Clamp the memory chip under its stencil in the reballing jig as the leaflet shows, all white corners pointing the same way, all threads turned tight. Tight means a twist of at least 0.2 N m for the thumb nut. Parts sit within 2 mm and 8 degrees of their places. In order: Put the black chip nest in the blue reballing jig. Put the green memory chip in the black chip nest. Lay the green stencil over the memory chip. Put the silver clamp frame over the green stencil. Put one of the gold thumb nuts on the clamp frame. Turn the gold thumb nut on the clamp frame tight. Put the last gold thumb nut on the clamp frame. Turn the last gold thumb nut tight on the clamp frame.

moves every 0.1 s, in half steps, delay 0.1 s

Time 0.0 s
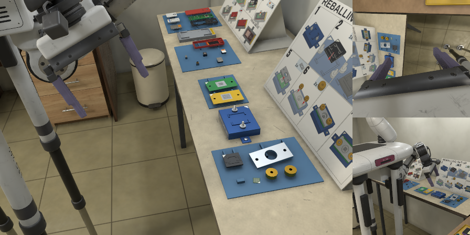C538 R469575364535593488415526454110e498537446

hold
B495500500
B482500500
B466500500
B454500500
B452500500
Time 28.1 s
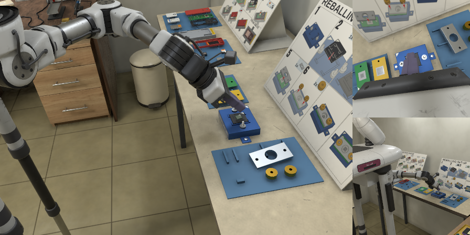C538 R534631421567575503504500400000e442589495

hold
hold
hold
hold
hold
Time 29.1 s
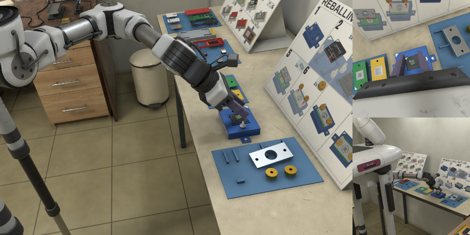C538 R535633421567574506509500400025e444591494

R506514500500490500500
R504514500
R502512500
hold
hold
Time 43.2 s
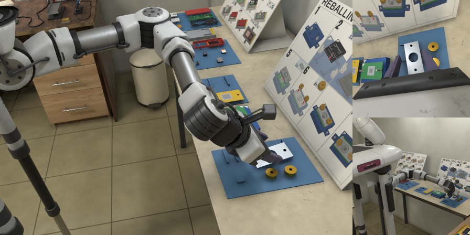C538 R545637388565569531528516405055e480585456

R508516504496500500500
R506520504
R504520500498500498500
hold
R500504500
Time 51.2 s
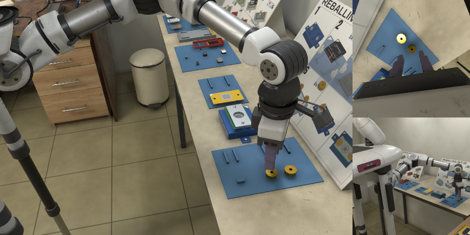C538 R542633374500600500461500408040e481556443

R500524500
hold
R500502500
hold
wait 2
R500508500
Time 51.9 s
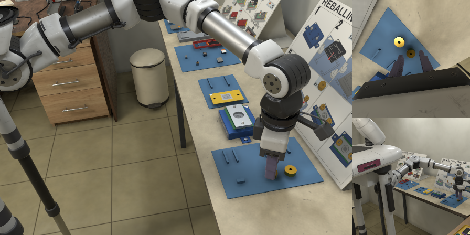C538 R542638374500600500462500408040e483560440

R500516502
R500520502
R500518500
R500512500
R500504500
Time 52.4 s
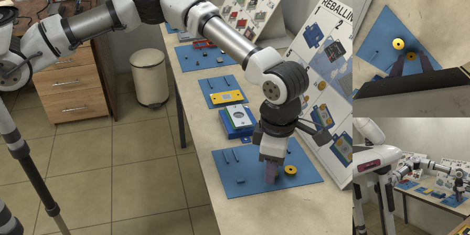C538 R542642374499600500461500408040e483562440

hold
R500500500500500500474
hold
hold
hold
hold
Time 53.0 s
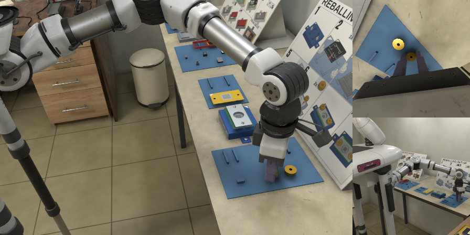C538 R542642374500600500462500408024e483562440

hold
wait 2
R500484500
R500464500500498500500
R498438506500496500500
R495424516500488500500
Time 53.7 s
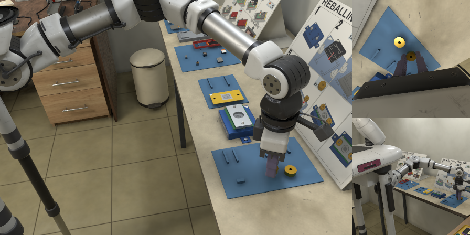C538 R542635374500600500463500407024e482558441

R487438547500462500500
R479468581500438500500e466478570
R476488598500426502500e459496587
R474496602500422502500e459510587
R474500598500424500500e455504579
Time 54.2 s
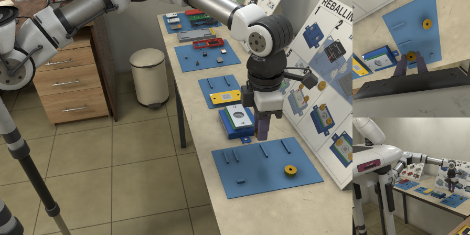C538 R538626392500600500510500401024e475552454

R476502592500428500500e452490565
R480508573500442502500e463490544
R487518549500462502500e478512533
R493526524500480500500e493532524
R499526510502492500500e501530514
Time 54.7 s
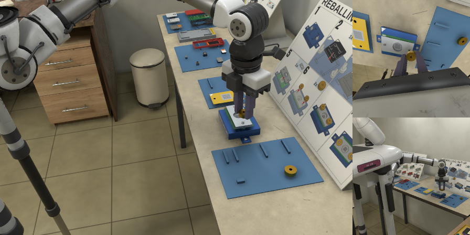C538 R533630412500600499559499420024e465555472

R500516502e502514504
Re502500498
hold
hold
hold
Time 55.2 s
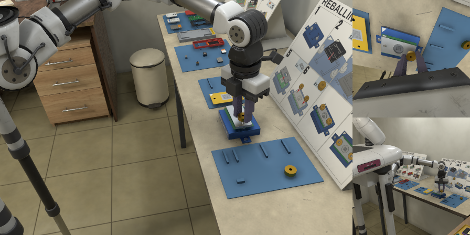C538 R533632412500600500560500420024e465557472

R500502502
R500506506
R500508504
R502508502498508500500
R502506500500548500500
R500502502504590500500
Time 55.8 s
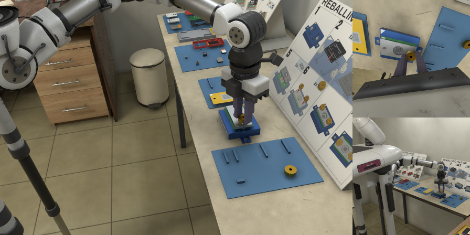C538 R533633413500600499547499412023e465559473

R500502502502610500500
R500502502500614500500
R500502502500614498500
R500502502500612498500
R500502502500612500500
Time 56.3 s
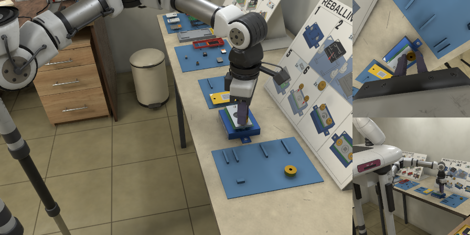C538 R533633413500600500447500415023e465563474

R500502502500614500500
R500502502500614500500
R500502502500614500500
R498502502500614500500
R498502502500614500500
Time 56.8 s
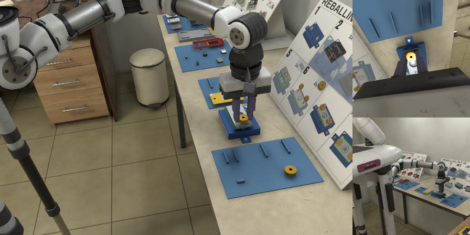C538 R533633413500600500400500507023e466568475

R498502502500614500500
R498502502500614500500
R498500502500612498500
R498500502500612498500
R498500502502614500500
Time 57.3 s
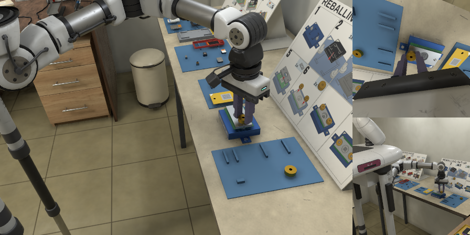C538 R533633413500600500448500585023e466570476

R498500502502614500500
R498500502500614500500
R498500504502606500500
R496498504502566500500
R498494504500524500500
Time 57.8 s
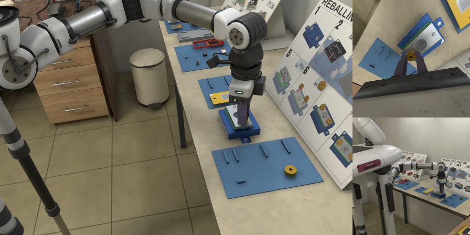C538 R533633412500600500547500588023e466573476

hold
hold
R498496502502498500511
R500500500502492500500
R500504502500460500500
R498506502500422500500
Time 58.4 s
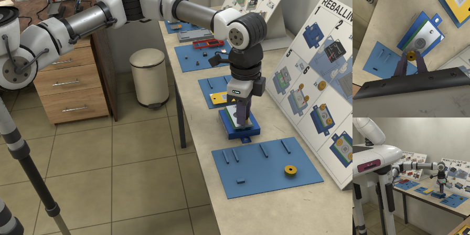C538 R533634413501600500544500590033e466573476

R498504500500398502500
R500502498500390502500
R502500498500386500500
R500500500500384500500
R498500500500384500500
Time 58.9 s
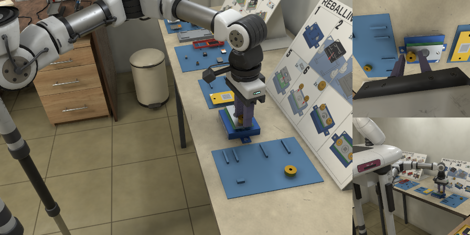C538 R533634413500600500449500586034e466570475

R500500500500386500500
R500500500500386500500
R500500500498384502500
R500500498498384502500e502498498
R500500500500386500500
